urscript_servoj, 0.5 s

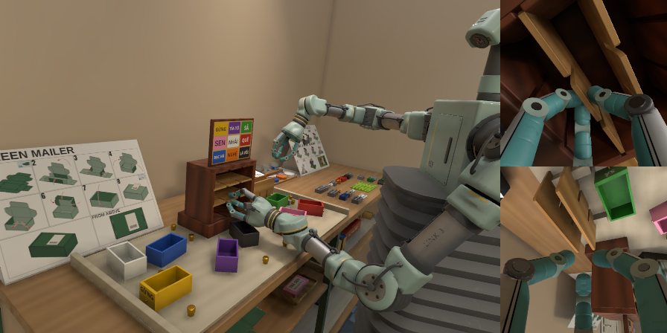R joints 86 69 -80 98 115 -79 -55, 552 -374 209, 40 29 -87, -30 94 17, 23, tips 0 -20 147, 17 10 147, -17 10 147. L joints 26 2 -44 81 -58 -24 -94, 646 -69 106, 92 -38 8, -9 1 100, 5, tips 0 13 147, 5 -6 146, -8 -6 145. Torso joints 373. Base. Camera 388 837 456, 22 -95 -24, -97 -24 9
servoj([1.4945, 1.2024, -1.4026, 1.7103, 2.0086, -1.3733, -0.9589]) # right
rq_move(213) # right
set_thumb([0.000, -0.020, 0.147]) # right
set_index([0.017, 0.010, 0.147]) # right
set_middle([-0.017, 0.010, 0.147]) # right
servoj([0.4456, 0.0336, -0.7699, 1.4104, -1.0084, -0.4269, -1.6467]) # left
rq_move(246) # left
set_thumb([0.000, 0.013, 0.147]) # left
set_index([0.005, -0.006, 0.146]) # left
set_middle([-0.008, -0.006, 0.145]) # left
set_torso([0.373])
set_base([0.000, 0.000, 0.0000])

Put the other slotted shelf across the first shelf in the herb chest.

servoj([1.5035, 0.8730, -1.5195, 1.2250, 2.2179, -1.6377, -0.8812]) # right
set_thumb([0.000, -0.019, 0.147]) # right
set_middle([-0.016, 0.009, 0.147]) # right
servoj([0.4161, 0.1304, -0.8201, 1.5924, -0.7249, -0.5425, -1.7552]) # left
rq_move(226) # left
set_thumb([0.000, 0.019, 0.147]) # left
set_index([0.013, -0.010, 0.146]) # left
set_middle([-0.013, -0.009, 0.145]) # left
set_base([0.000, 0.000, -0.0003])
